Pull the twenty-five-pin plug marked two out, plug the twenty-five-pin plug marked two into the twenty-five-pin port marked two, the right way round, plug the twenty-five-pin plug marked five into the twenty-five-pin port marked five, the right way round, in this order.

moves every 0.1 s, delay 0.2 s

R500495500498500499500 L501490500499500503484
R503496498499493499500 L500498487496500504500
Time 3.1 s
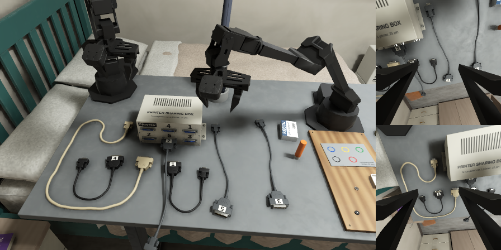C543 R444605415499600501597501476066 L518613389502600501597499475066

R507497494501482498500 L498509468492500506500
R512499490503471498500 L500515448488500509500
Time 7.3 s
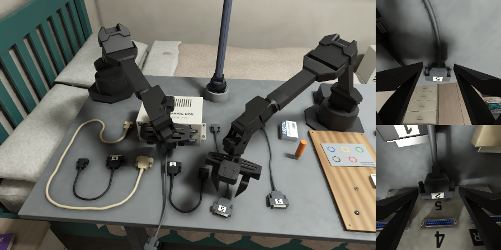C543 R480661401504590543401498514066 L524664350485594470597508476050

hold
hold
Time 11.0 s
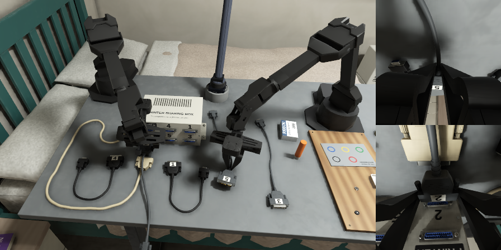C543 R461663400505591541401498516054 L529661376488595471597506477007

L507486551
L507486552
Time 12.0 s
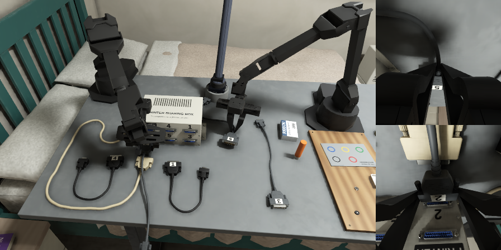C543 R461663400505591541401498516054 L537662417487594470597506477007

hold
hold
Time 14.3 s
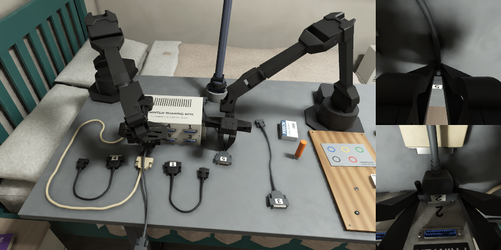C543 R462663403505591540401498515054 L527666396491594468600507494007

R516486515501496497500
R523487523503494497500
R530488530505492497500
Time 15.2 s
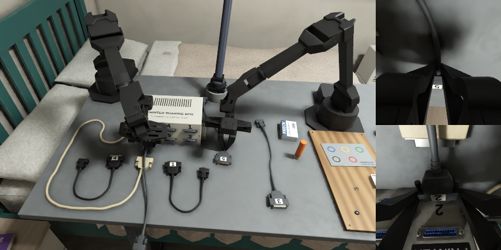C543 R462663404505591542401498515054 L527666396491594468600507493007

R507488503498498498500
R497487491495501498500
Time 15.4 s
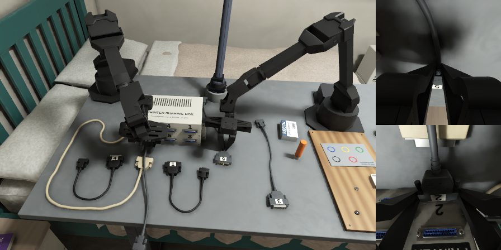C543 R462663404505591542401498515054 L527666396491594468600507493007

R498488492
R501488495496500498500
R502488496
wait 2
R502488496497500498510 L494494499499500502540
R502488496497500498508 L495494499499500502540
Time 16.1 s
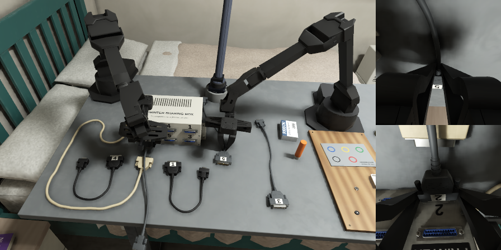C543 R462663404505591542401499515054 L527666396491594468600507493007

L494494499500500502537
hold
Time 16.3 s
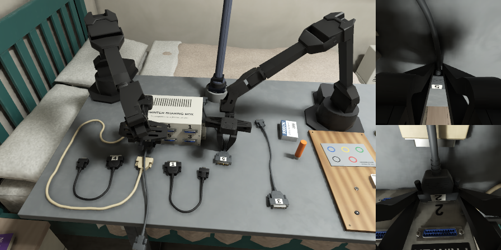C543 R462663404505591542401499515062 L527666396491594468600507494026

hold
L495494499
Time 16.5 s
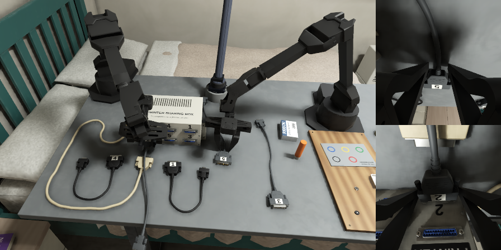C543 R462663404505591542401499515062 L527666396491594468600507494040

hold
hold
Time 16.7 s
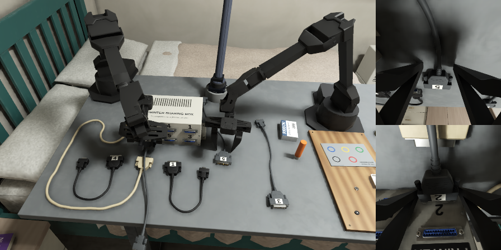C543 R462663404505591542401499515062 L527666396491594468600507494050

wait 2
R502477490497500498504 L495481498499500502500
R502465484497501499500 L494468497
R504452477495505501500 L494448497
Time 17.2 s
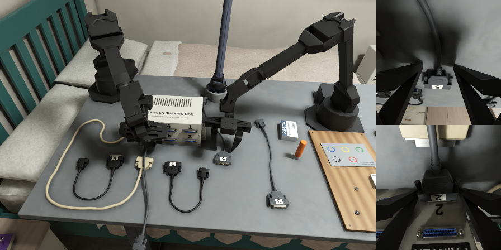C543 R462662404505591542401499515066 L527666396492594468600507494050

R507448474494512505500 L494430495
R513450472492521509500 L503420488500499504500
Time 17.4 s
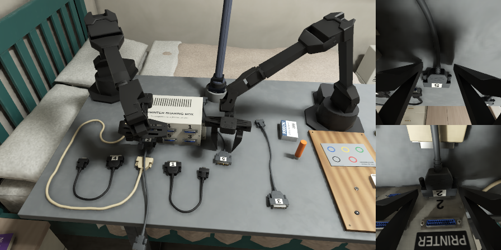C543 R463655400505591541402497518066 L527661396494595468600504493050

R520455473490528513500 L514421478501498502500
R526462476489534514500 L529430465502497500500
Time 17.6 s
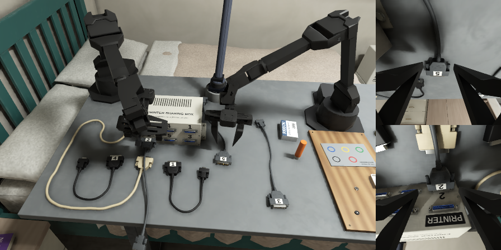C543 R464649397505592538404494527066 L528653395493595468600504493050

R531466479489538515500 L540441455503496499500
R532467481488540513500 L549451451504496499500
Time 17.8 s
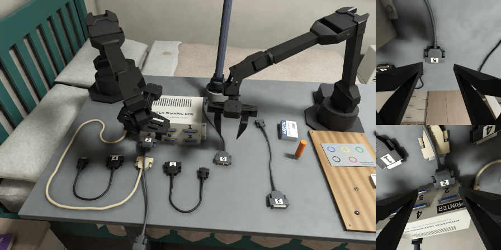C543 R467644393503595532412487546066 L532643391496595470600502493050

R531467483487541512500 L554458450505496499500
R531466485486542510500 L560464454506497499500
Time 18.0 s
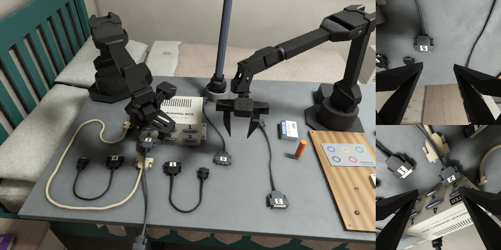C543 R474638390501597524432483572066 L541636381499596473600499495050

R531464488486542508500 L565469459507497499500
R531464491486543505500 L567471465507498499500
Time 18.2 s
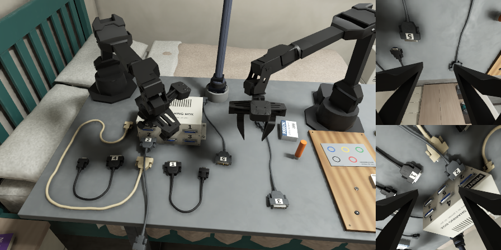C543 R477635388500598519448484584066 L549633375501597476600498496050

R530465493486543503500 L568472471507498500500
R530471494487543502500 L570473477507498501500
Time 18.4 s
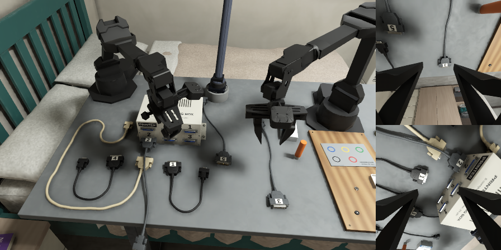C543 R483629386499599510479490597066 L562629367504598482600495497050

R529478495487543501500 L572473484508499502500
R530489495487543500500 L574472491508499503500
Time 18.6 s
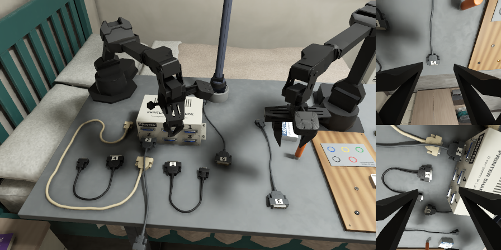C543 R487626385500600505499495600066 L570626364504599485600495497050

R530497495486543500500 L574471497508500504500
R532504494485543498500 L574472504507500505500
